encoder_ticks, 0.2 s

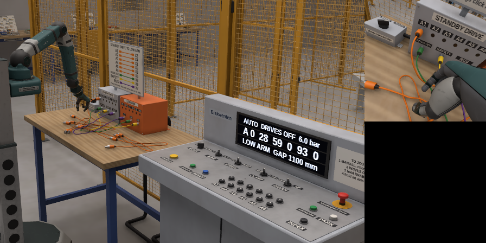R joints -22 59 111 -21 37, 526 225 942, -13 34 -93, 98 -12 -18, 17, tips 15 25 125, 15 69 125, 6 43 74. Torso joints 867. Base. Camera -905 -2778 1824, 58 76 -28, 80 -60 2
1795,2717,3311,1804,2466,17,15,25,125,15,69,125,6,43,74,867,0,0,2048

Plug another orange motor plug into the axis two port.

1782,2750,3359,1683,2196,16,15,24,124,15,69,125,6,43,74,867,0,0,2048
